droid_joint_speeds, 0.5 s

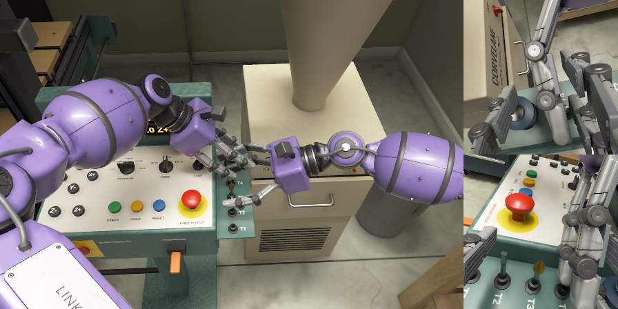R joints 108 36 -77 89 -45 30 -62, 526 302 931, -21 90 -38, 97 23 0, 96. L joints -47 121 63 87 152 -57 97, 596 299 932, 15 -64 -75, -97 -23 0, 56. Torso joints 340. Camera 120 218 1534, 62 12 -78, 19 -98 0

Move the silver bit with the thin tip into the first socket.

[-0.01, -0.01, 0.00, 0.03, 0.02, 0.03, 0.02, 0.25, -0.01, 0.02, 0.00, -0.04, 0.01, 0.05, -0.06, 0.56, 0.000]
